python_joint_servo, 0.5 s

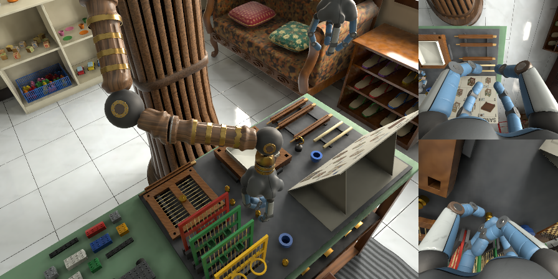R joints 34 41 -91 79 28 -85 68, 673 -137 32, 14 -20 -97, 95 -26 19, 30, tips 0 -24 172, -26 0 112, 0 25 179, 16 0 145. L joints 83 75 -99 135 73 -94 8, 461 364 351, 0 0 -100, -71 70 0, 46, tips 0 33 179, 33 0 179, 0 -33 179, -33 0 179. Torso joints 541. Base. Camera 1054 -528 973, -58 35 -73, 58 81 -7
right.servo_j([0.589, 0.722, -1.590, 1.377, 0.491, -1.482, 1.179])
right.gripper.move(0.030)
right.move_thumb(0.000, -0.024, 0.172)
right.move_index(-0.026, 0.000, 0.112)
right.move_middle(0.000, 0.025, 0.179)
right.move_ring(0.016, 0.000, 0.145)
left.servo_j([1.449, 1.316, -1.732, 2.352, 1.275, -1.641, 0.132])
left.gripper.move(0.046)
left.move_thumb(0.000, 0.033, 0.179)
left.move_index(0.033, 0.000, 0.179)
left.move_middle(0.000, -0.033, 0.179)
left.move_ring(-0.033, 0.000, 0.179)
torso.move(0.541)
base.move(0.000, 0.000, 0.000)

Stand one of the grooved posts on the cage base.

right.servo_j([0.597, 0.724, -1.589, 1.398, 0.491, -1.499, 1.180])
right.gripper.move(0.024)
right.move_thumb(0.000, -0.018, 0.169)
right.move_index(-0.025, 0.000, 0.114)
right.move_middle(0.000, 0.026, 0.179)
right.move_ring(0.022, 0.000, 0.138)
left.servo_j([1.434, 1.299, -1.755, 2.338, 1.247, -1.633, 0.137])
